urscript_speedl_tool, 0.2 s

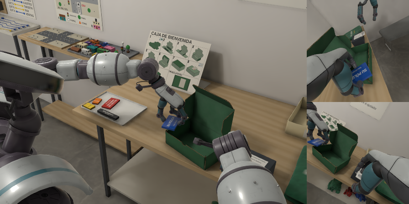R 248 732 806, 1 97 25, 53 -21 82, 49, tips 21 23 153, 29 93 155, 5 93 155. L 70 783 1112, -1 100 0, -93 -1 38, 32, tips 23 -22 143, 23 -95 146, 9 -56 79. Base. Camera 898, -1 52 85, 100 1 0

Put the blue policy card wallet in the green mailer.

speedl(in_tool([0.000, 0.000, 0.000, 0.00, 0.00, 0.00]), a=5) # right
rq_move(150) # right
set_thumb([0.000, 0.000, 0.000]) # right
set_index([0.000, 0.000, 0.000]) # right
set_middle([0.000, 0.000, 0.000]) # right
speedl(in_tool([0.035, -0.227, 0.001, 0.02, 0.00, 0.00]), a=5) # left
rq_move(219) # left
set_thumb([0.000, 0.000, 0.000]) # left
set_index([0.000, 0.000, 0.000]) # left
set_middle([0.000, 0.000, 0.000]) # left
set_base([0.000, 0.000, 0.00])
